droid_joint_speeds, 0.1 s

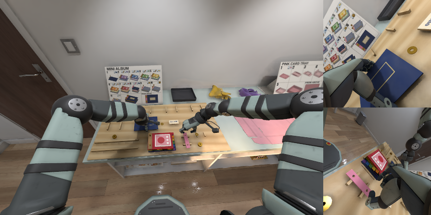R joints 129 34 20 103 0 -36 -103, 465 -174 68, 1 0 -100, -1 100 0, 20, tips 14 16 91, 14 62 92, 6 36 62, -9 34 55. L joints 110 7 45 90 44 18 -7, 584 68 19, 1 1 -100, -100 -2 -1, 81, tips 14 22 96, 18 -95 101, 3 -91 105, -11 -94 100. Torso joints 679. Base. Camera 136 -6 615, 71 -4 -71, -6 -100 0

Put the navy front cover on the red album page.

[0.00, 0.00, 0.00, 0.01, 0.00, 0.00, 0.00, 0.75, 0.000, 0.000, 0.000, 0.000, 0.000, 0.000, 0.000, 0.000, 0.000, 0.000, 0.000, 0.000, 0.05, 0.01, 0.02, 0.04, 0.03, -0.03, 0.01, 0.00, -0.013, 0.004, -0.005, 0.000, 0.000, 0.000, 0.000, 0.000, 0.000, -0.005, 0.012, 0.002, 0.000, 0.000, 0.000, 0.00]
